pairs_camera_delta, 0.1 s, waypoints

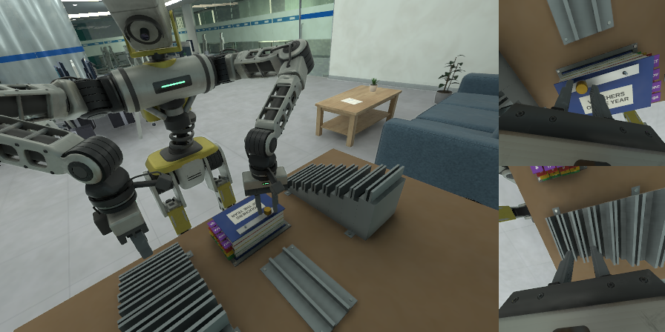R -220 165 461, 11 84 54, 59 38 -71, 32. L 51 120 629, 11 84 53, -99 14 -1, 32. Base. Camera 544, -11 -84 -54

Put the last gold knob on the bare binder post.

R: position x=+0 y=+0 z=+1 rotation rx=+0.0 ry=+0.3 rz=+0.3 | L: position x=+0 y=+0 z=+1 rotation rx=-4.1 ry=-32.6 rz=-20.9 | base forward=-1 left=+0 turn_left=+0.0
